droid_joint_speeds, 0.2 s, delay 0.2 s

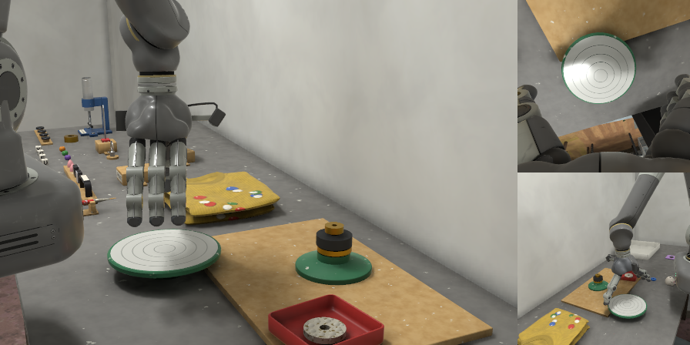R joints -38 13 -15 138 -11 41 136, 365 117 110, -6 -10 -99, -54 -83 12, 152, tips 0 -119 156, 30 119 160, 0 118 161, -30 119 160. Torso joints 754. Camera -114 -771 453, 58 77 -28, 80 -60 -1

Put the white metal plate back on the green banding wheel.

[0.10, 0.37, 0.07, 0.06, 0.28, -0.50, 0.00, 0.00, 0.000, 0.000, 0.000, 0.000, 0.000, 0.000, 0.000, 0.000, 0.000, 0.000, 0.000, 0.000, 0.000]
